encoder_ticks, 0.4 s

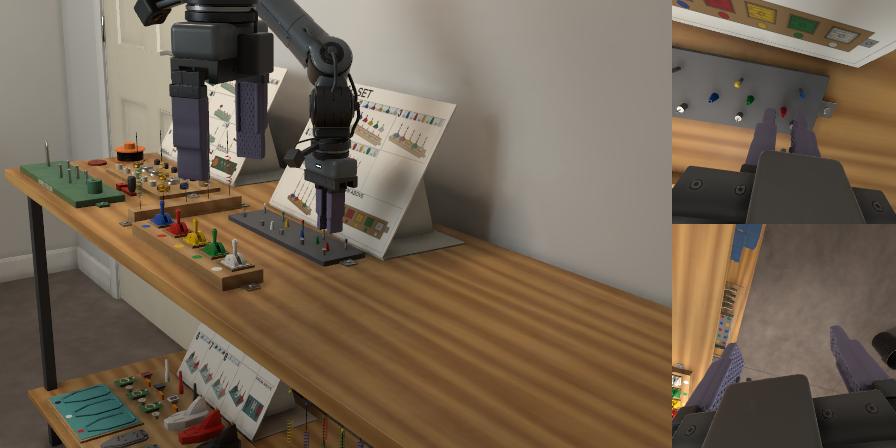R joints 16 0 -3 86 2 -101 1, 522 -226 1100, 0 0 -100, 0 -100 0, 94. L joints 12 35 -35 50 -42 -32 119, 353 413 839, 0 0 -100, 85 -52 0, 19. Torso joints 742. Base. Camera 928 -904 1268, -38 88 -29, 92 40 2
2228,2044,2013,3022,2074,894,2057,94,2185,2444,1651,2622,1565,1688,3401,19,742,0,0,2048

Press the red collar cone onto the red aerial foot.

2229,2044,2014,3022,2074,894,2057,94,2210,2412,1636,2541,1598,1715,3359,19,742,0,0,2048
